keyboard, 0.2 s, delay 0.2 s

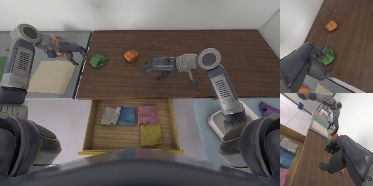R 51 441 306, -38 92 8, -90 -39 20, 40, tips 15 19 125, 21 74 125, 4 74 125, -13 75 122, -28 77 109. L -329 490 448, 0 100 0, -73 0 -68, 41, tips 15 -19 125, 21 -74 125, 4 -75 125, -13 -75 121, -28 -77 109. Base. Head 0 63. Camera 1413, 0 89 45, 100 0 0

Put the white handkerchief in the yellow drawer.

L> a3 w5 q1 x1
